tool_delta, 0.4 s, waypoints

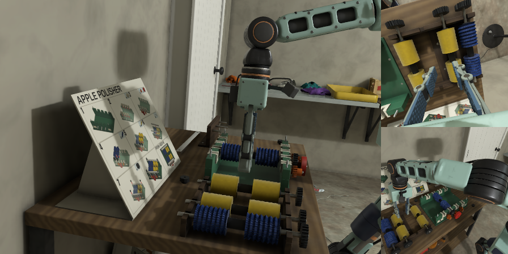R 143 260 798, -3 99 -12, -23 -12 -97, 40. Base. Camera 400, 2 23 97, 100 -7 0

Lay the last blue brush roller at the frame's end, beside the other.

R500583547495500500500 B500500500
